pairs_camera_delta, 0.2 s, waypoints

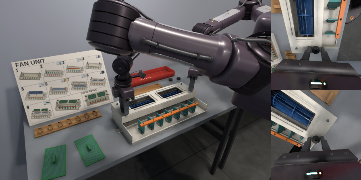R 295 -15 957, -1 87 50, 40 -46 80, 34. L -48 82 785, 0 86 51, 43 46 -78, 34. Base. Camera 569, 1 -86 -51

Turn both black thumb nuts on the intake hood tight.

R: position x=+0 y=+1 z=+0 rotation rx=+0.3 ry=-21.6 rz=-12.5 | L: position x=-1 y=+1 z=+0 rotation rx=+0.2 ry=-21.3 rz=-12.6 grip=-1 | base forward=+0 left=+0 turn_left=+0.0
